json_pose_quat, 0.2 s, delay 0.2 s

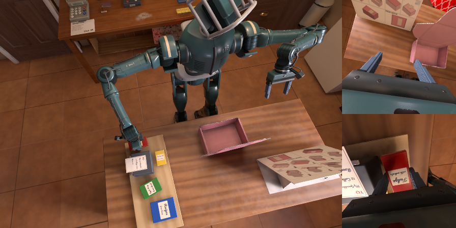R 394 -477 921, 1 0 -100, -100 -8 -1, 55. L 369 265 1172, 50 0 -87, 0 -100 0, 88. Base. Camera 699 -326 1984, -39 7 -92, 22 98 -2
{"right": {"position": [0.394, -0.477, 0.921], "rotation": [0.002, -0.736, 0.677, -0.004], "gripper": 0.055}, "left": {"position": [0.369, 0.265, 1.172], "rotation": [0.000, -0.966, -0.001, -0.259], "gripper": 0.088}, "base": [0.000, 0.000, 0.000]}

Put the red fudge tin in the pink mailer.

{"right": {"position": [0.389, -0.430, 1.013], "rotation": [0.003, -0.812, 0.582, -0.052], "gripper": 0.047}, "left": {"position": [0.368, 0.265, 1.172]}}
